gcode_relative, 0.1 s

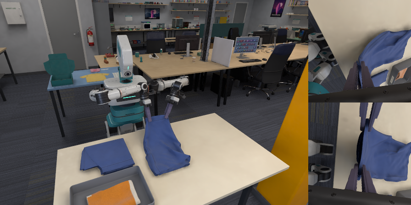R 328 100 896, 29 10 -95, 96 -3 28, 11. L 332 232 897, 25 -48 -84, 96 1 28, 11. Base. Camera 1405 -305 1635, -82 34 -46, 37 93 1

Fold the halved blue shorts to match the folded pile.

T1 G91 G1 X-2.5 Y0.1 Z10.7 A-0.2 B-0.2 C0.2 S5.9
T2 G91 G1 X-2.9 Y-0.2 Z10.4 A0.0 B0.0 C0.0 S5.3
